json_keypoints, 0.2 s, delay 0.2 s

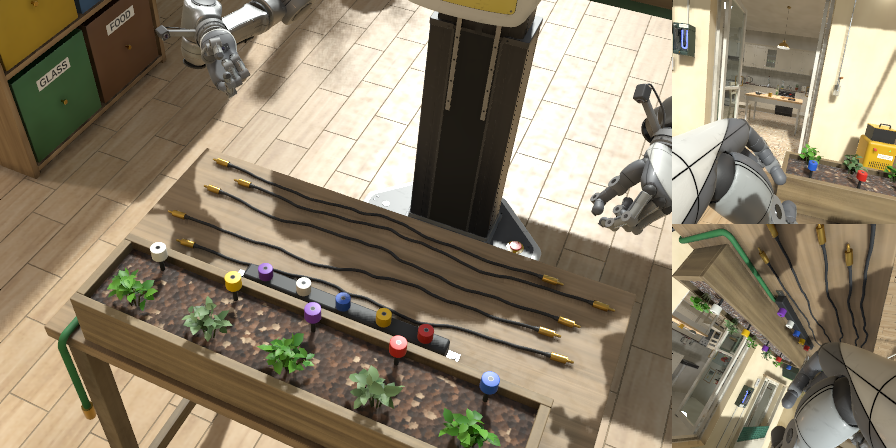R 486 -311 280, 59 53 61, 30 56 -77, 11, tips 17 31 122, 18 70 124, 7 47 80, -11 43 71. L 536 373 247, 50 -58 -65, -86 -44 -26, 9, tips 17 -32 121, 18 -69 123, 7 -47 80, -11 -43 71. Base. Camera 1452 369 1097, -62 -29 -72, -43 90 1
{"right": {"points": [415.4, -373.9, 206.2, 481.4, -319.1, 291.5, 490.8, -302.0, 267.7], "thumb": [16.5, 31.5, 122.2], "index": [18.0, 69.9, 123.6], "middle": [6.8, 47.0, 80.5], "ring": [-10.8, 43.3, 71.3]}, "left": {"points": [476.6, 442.0, 325.0, 523.7, 366.4, 243.3, 548.8, 379.4, 250.9], "thumb": [16.8, -32.4, 121.4], "index": [18.1, -68.8, 122.8], "middle": [6.7, -46.9, 80.0], "ring": [-11.1, -43.3, 71.2]}, "base": [0.0, 0.0, 0.000]}

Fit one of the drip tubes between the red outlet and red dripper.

{"right": {"points": [398.4, -343.5, 207.7, 492.2, -328.0, 282.7, 496.5, -302.8, 265.6], "thumb": [16.1, 31.2, 122.3], "index": [17.6, 70.7, 123.6], "middle": [6.7, 47.1, 80.8], "ring": [-10.6, 43.3, 71.5]}, "left": {"points": [473.5, 428.3, 306.6, 514.5, 363.5, 212.9, 542.4, 376.0, 221.9], "thumb": [16.7, -31.2, 121.6], "index": [17.6, -70.8, 123.3], "middle": [6.2, -46.9, 80.5], "ring": [-11.1, -43.3, 70.8]}, "base": [-0.1, 0.0, 0.000]}
